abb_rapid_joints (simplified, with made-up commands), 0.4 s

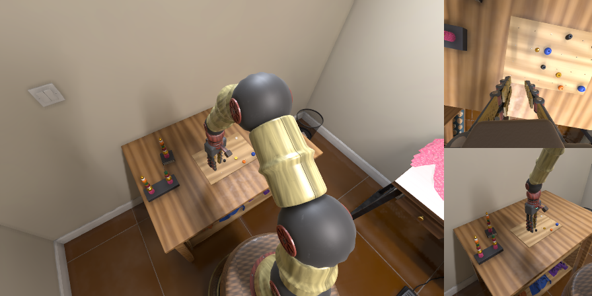R joints -11 19 38 90 1 33 -25, 565 112 124, -1 1 -100, 58 -82 -1, 33. Torso joints 256. Base. Camera 50 180 977, 57 -11 -81, -18 -98 0
MoveAbsJ [-11.4,18.7,38.0,89.9,1.0,33.5,-24.7], v10, fine, tool0;
g_MoveTo 32.7;
Set_torso [255.8];
Set_base [0.0,0.0,0.0];

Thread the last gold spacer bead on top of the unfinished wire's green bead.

MoveAbsJ [-2.8,26.8,37.1,82.5,0.1,33.4,-38.3], v300, fine, tool0;
Set_base [0.2,-0.1,0.0];
